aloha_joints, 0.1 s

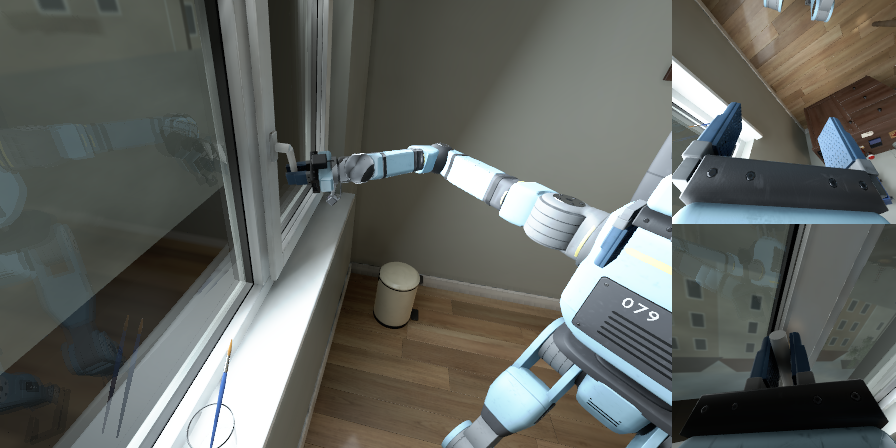R joints 96 100 -86 113 22 -47 44, 537 -721 357, 85 -51 -13, 42 81 -42, 17. L joints 133 9 -91 88 -47 97 -99, 433 -55 491, 0 0 -100, 0 100 0, 94. Torso joints 380. Camera 855 -43 702, -47 -69 -55, -84 54 5
[2.330, 0.159, -1.588, 1.533, -0.822, 1.693, -1.725, 1.00, 1.679, 1.745, -1.501, 1.965, 0.393, -0.813, 0.774, 0.18, 0.380]

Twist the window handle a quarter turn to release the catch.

[2.334, 0.159, -1.586, 1.539, -0.820, 1.691, -1.719, 1.00, 1.658, 1.772, -1.432, 1.958, 0.481, -0.840, 0.529, 0.00, 0.381]
